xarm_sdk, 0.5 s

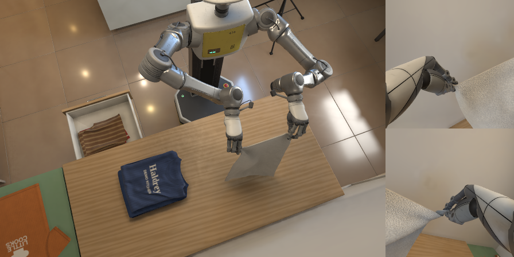R 713 -128 1281, 56 -14 -82, 79 -21 58, 0, tips 20 55 131, 29 61 137, 6 48 131, -11 51 132. L 714 132 1281, 57 -17 -81, -82 -1 -57, 0, tips 18 -46 135, 30 -54 136, 7 -55 135, -11 -51 132. Base. Camera 971 -386 2459, -32 9 -94, 25 97 0
right.set_servo_cartesian([712.5, -127.8, 1280.6, 144.7, -0.3, 75.6])
right.set_gripper_position(0)
right.move_thumb(19.6, 55.0, 130.9)
right.move_index(28.6, 61.4, 136.8)
right.move_middle(5.5, 48.4, 131.3)
right.move_ring(-11.2, 51.2, 131.5)
left.set_servo_cartesian([713.6, 131.5, 1280.9, -144.5, -8.1, -95.3])
left.set_gripper_position(0)
left.move_thumb(17.7, -46.3, 135.1)
left.move_index(30.3, -54.3, 135.7)
left.move_middle(6.8, -54.5, 135.1)
left.move_ring(-11.4, -51.2, 131.7)
base.move(0.0, 0.0, 0.0)

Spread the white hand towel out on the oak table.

right.set_servo_cartesian([719.7, -129.1, 1275.9, 145.0, -0.3, 75.7])
right.move_thumb(20.9, 70.0, 123.4)
right.move_index(21.8, 42.6, 129.0)
right.move_middle(5.5, 48.6, 131.4)
right.move_ring(-11.2, 51.6, 131.6)
left.set_servo_cartesian([720.8, 130.6, 1276.5, -144.8, -8.0, -95.2])
left.move_thumb(21.5, -75.2, 122.3)
left.move_index(21.6, -39.0, 129.6)
left.move_middle(6.0, -46.9, 131.3)
left.move_ring(-11.4, -51.9, 130.8)
base.move(-32.1, -26.9, 5.1)
